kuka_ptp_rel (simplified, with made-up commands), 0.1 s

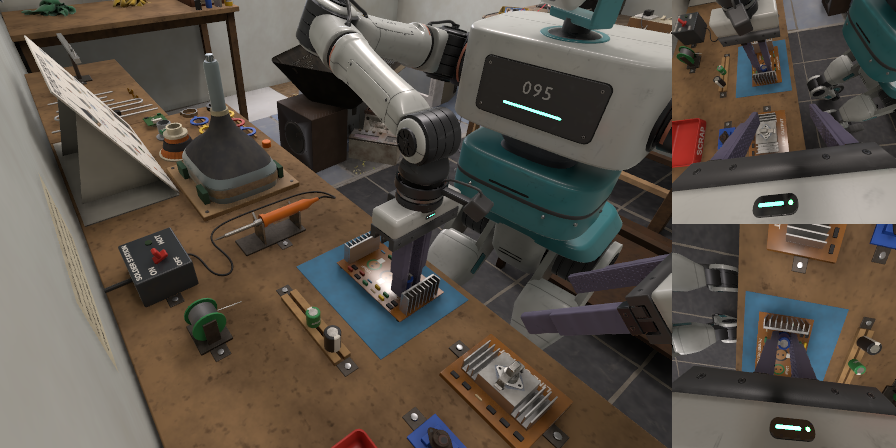R joints 108 12 -107 93 -72 76 -8, 429 -2 30, 0 1 -100, 100 -10 0, 20. L joints 112 70 -103 107 -46 75 -62, 399 199 135, -7 -64 -77, -99 11 0, 94. Torso joints 195. Base. Camera 822 253 517, -53 -57 -63, -73 68 0

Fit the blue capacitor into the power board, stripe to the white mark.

R: PTP_REL {A1 0.18, A2 0.06, A3 0.15, A4 0.07, A5 0.12, A6 0.17, A7 0.03}
R: GRIP(0.0)
L: PTP_REL {A1 0.01, A2 0.06, A3 0.00, A4 0.10, A5 -0.03, A6 -0.03, A7 0.02}
